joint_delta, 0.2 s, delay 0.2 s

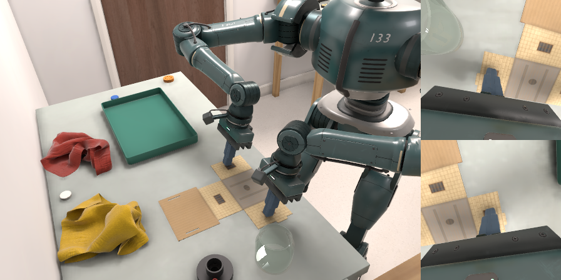R joints 86 47 -101 124 -115 83 -79, 408 -178 21, 24 -10 -96, -36 -93 1, 0. L joints 83 21 -94 96 -109 75 -123, 484 19 20, 23 -10 -97, -36 -93 1, 0. Torso joints 339. Base. Camera 972 330 674, -56 -57 -61, -68 73 -5

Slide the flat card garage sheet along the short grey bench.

R490498494494488492501501 L492497494494490492500500 B500500500
